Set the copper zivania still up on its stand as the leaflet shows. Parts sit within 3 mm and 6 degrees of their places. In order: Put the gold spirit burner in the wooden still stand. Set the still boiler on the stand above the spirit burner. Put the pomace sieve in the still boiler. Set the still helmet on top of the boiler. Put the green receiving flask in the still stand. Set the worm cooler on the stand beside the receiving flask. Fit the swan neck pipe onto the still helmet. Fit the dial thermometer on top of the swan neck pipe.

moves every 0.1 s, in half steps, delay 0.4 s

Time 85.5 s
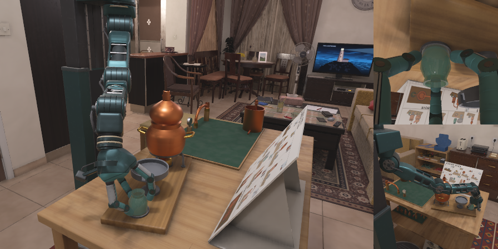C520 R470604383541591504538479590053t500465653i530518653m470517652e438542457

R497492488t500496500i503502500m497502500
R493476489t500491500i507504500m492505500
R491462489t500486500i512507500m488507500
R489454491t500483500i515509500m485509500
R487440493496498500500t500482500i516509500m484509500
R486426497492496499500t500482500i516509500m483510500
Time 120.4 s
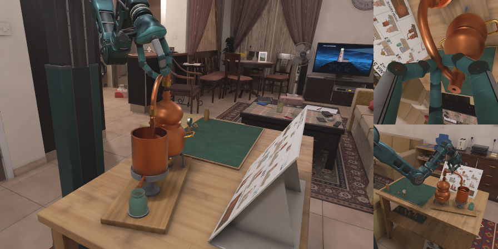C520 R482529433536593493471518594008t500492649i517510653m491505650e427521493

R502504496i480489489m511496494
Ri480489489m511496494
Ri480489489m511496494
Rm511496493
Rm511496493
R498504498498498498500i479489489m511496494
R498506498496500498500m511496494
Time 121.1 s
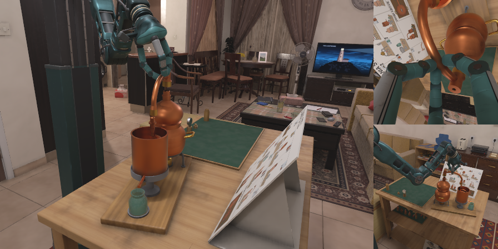C520 R482529433536593493471518594008t500492649i517510653m491505650e427521493

R498508498494502497500m511496494
R498508498492502497500m511496493
R498508498494500499500m511496493
Rm511496493
R500502496m511497494
Rm511497494
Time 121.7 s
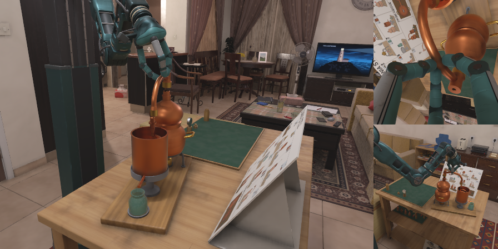C520 R482530433538592489472522593008t500492649i517510654m491505650e426524496

Rm511497494
R500504496498502500500i479488488m511497494
R498508498496502502500m511497494
R498514500496502502500m511497494
R500516498m511497494
R500518496m511497494
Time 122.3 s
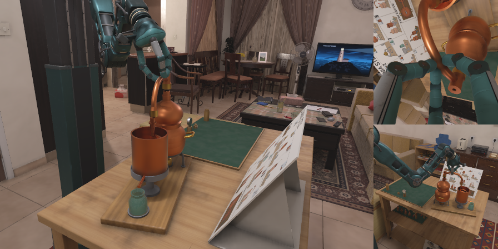C520 R481530433538592487472524593008t500492649i517510654m491505650e426524496

R500518496m512497494
R500516496m512497494
R500514496m512497494
R500512498m512497494
Rt501504498m512497494
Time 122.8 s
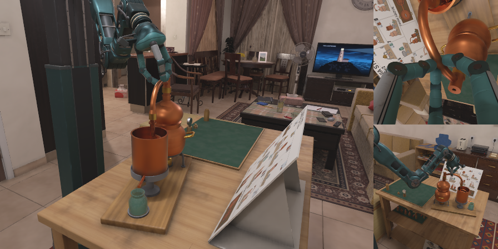C520 R481534433537592485473526593008t500492649i517510654m491505650e425526499

Rt501504498m512497494
Rt501504498m512498494
Rt501504498m512498494
R500506496t500502499i489494495m506499497
Rt500501500i499500500m501500500
Rt500499500i501500500m499501500
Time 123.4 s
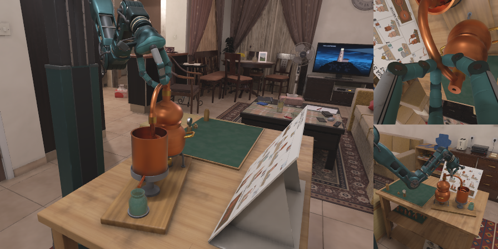C520 R481535434537592485473526593008t500493649i517510654m491505650e425527500

Rt500498500i501501500m498501500
Rt500497500i501501499m498501500
Rt500496500i502501499m497502500
Rt500487502i505503499m491505502
Rt500487502m488507502
Rt500490502i501501499m490506502
Ri498499499m496503501
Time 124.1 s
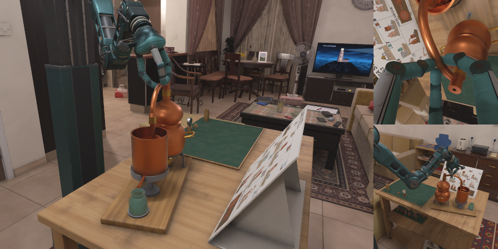C520 R481535434537592485473526593014t500490649i520512653m489506650e425527500

Rt500498501i498499500
hold
hold
hold
R494488499t500497500i502501499m498501500
R488474501i502501499
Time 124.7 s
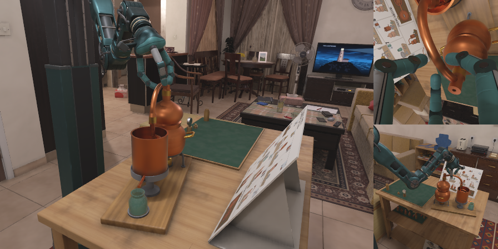C520 R481536434537592485473526593033t500476652i522513653m479512652e425527500

R482462504i502501500
R477460510500502502500
R469478531
R465506555500502504500
R464534575501504508500
R469548585499506512500
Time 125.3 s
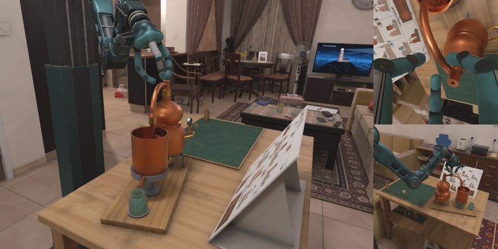C520 R479529435537592485473526593037t500473652i523514652m477513652e425526498

R476556590495508512500
R480556594493508513500
R486552596493508509500
R492548597494508505500
R499544598498506500500
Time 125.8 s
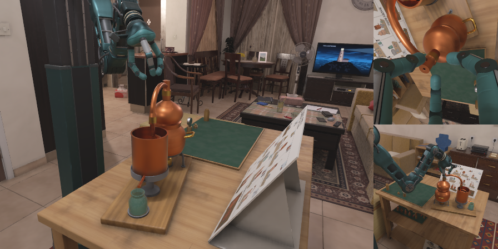C520 R470532451532593482475526593038t500473652i524514653m477513652e421533509

R505542598504504498500
R513538597508504495500
R521536597512504495500
R526532596514504495500
R532530596516504495500
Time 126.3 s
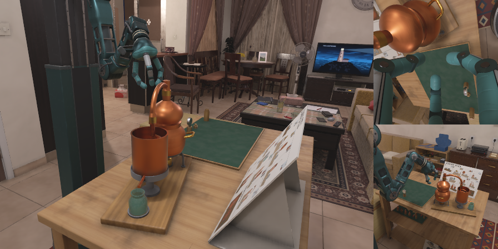C520 R467545478525593475481530593038t500473652i524514653m477513652e410542534

R540534593518502496500
R548538588518502500500
R555542579521504508500
R563548573521504514500
R570554564518504523500
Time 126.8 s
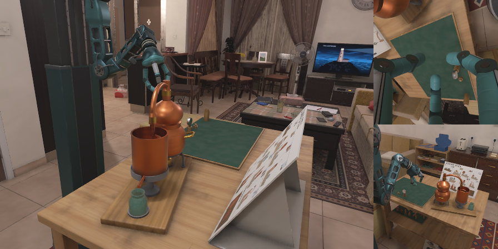C520 R474554508529594483487521597038t500473652i524514653m477513652e402544542

R575560554514504527500
R580564541510506527500
R579566531506506524500
R566566520501504516500
R547564510501502508500
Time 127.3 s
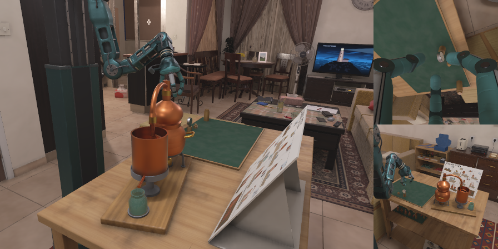C520 R491567529516599497489504599038t500473652i524514653m477513652e421540543

R524554502500502502500
R508540497500500500500
R500520496
R498506496
hold
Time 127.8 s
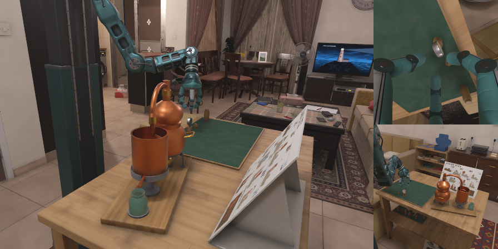C520 R508584536499600500493500600038t500473652i524514653m477513652e439533546

R498502496
hold
hold
hold
R496500498
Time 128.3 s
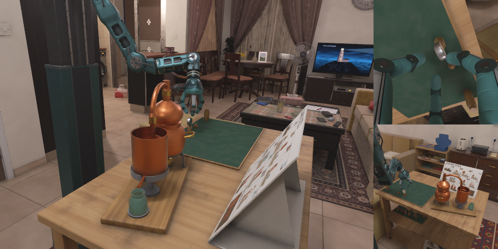C520 R508588536500600500493500600038t500473652i524514653m477513652e439533546

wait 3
R498514496
R498530498500502500500
R498542498
R498544498
R498536498
